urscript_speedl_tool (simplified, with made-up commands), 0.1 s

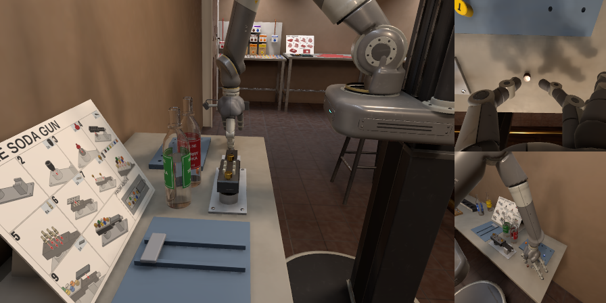R 25 407 1077, 4 100 0, 8 0 100, 35, tips 0 -31 176, 30 125 157, 0 28 178, -30 125 157. Base. Camera 451, 1 39 92, 100 -2 0

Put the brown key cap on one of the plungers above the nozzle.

speedl(in_tool([-0.006, 0.005, 0.000, -0.02, 0.05, 0.00]), a=5)
rq_move(197)
set_thumb([0.000, 0.000, 0.000])
set_index([0.000, 0.000, 0.000])
set_middle([0.000, 0.000, 0.000])
set_ring([0.000, 0.000, 0.000])
set_base([0.000, 0.000, 0.00])
